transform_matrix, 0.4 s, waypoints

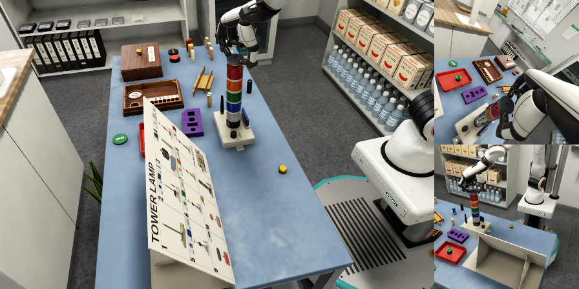R 571 -278 274, 1 -3 -100, 41 -91 3, 28, tips 23 33 156, 23 100 158, 9 63 91, -14 61 81, -31 59 73. Base. Camera 806 457 710, -16 -68 -71, -97 25 -2
matrix: 0.912 0.409 0.013 0.571 0.409 -0.912 -0.028 -0.278 0.000 0.031 -1.000 0.274; gripper: 0.028; thumb: 0.023 0.033 0.156; index: 0.023 0.100 0.158; middle: 0.009 0.063 0.091; ring: -0.014 0.061 0.081; little: -0.031 0.059 0.073
base: 0.000 0.000 0.000

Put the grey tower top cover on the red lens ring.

matrix: 0.912 0.409 0.013 0.571 0.409 -0.912 -0.028 -0.278 0.000 0.031 -1.000 0.263; gripper: 0.024; thumb: 0.022 0.035 0.155; index: 0.023 0.098 0.157; middle: 0.009 0.063 0.090; little: -0.030 0.059 0.073
